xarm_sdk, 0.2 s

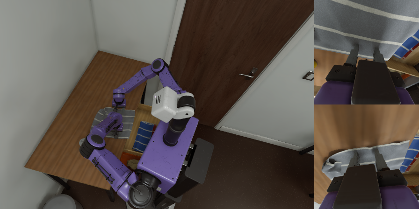R 484 -275 135, 0 0 -100, -91 -41 0, 46. L 408 -100 132, 0 0 -100, -91 -41 0, 46. Base. Camera 60 375 1365, 13 -56 -82, -90 -41 14
right.set_servo_cartesian([484.3, -275.3, 135.1, 180.0, -0.2, -66.1])
right.set_gripper_position(419)
left.set_servo_cartesian([407.9, -100.2, 132.5, -180.0, 0.1, -65.8])
left.set_gripper_position(419)
base.move(0.0, 0.0, 0.0)

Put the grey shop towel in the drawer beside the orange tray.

right.set_servo_cartesian([484.4, -275.4, 133.0, 180.0, -0.2, -66.1])
left.set_servo_cartesian([407.2, -100.0, 130.3, -180.0, 0.2, -65.9])
base.move(-0.1, 0.0, 0.0)
